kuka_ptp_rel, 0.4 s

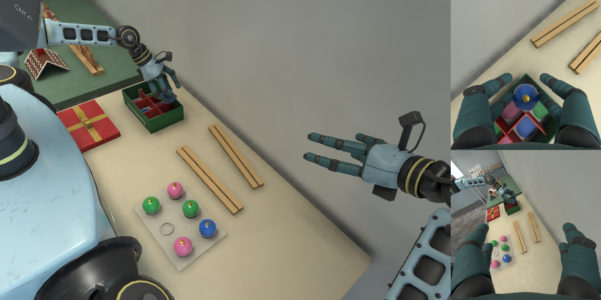R joints 52 48 -20 89 -66 88 -118, 520 -196 355, 14 88 -46, 91 -29 -30, 112, tips 19 -66 131, 19 66 131, -19 66 131, -19 -66 131. L joints 82 86 -95 98 -69 50 -134, 499 387 121, 39 -39 -83, -71 -70 0, 42, tips 19 29 131, 19 -29 131, -19 -29 131, -19 29 131. Torso joints 697. Base. Camera 103 -323 743, 46 48 -75, 77 -63 7

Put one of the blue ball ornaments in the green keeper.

L: PTP_REL {A1 -4.75, A2 -1.65, A3 -2.21, A4 -2.33, A5 3.47, A6 -7.56, A7 -5.17}
L: GRIP(42.2)
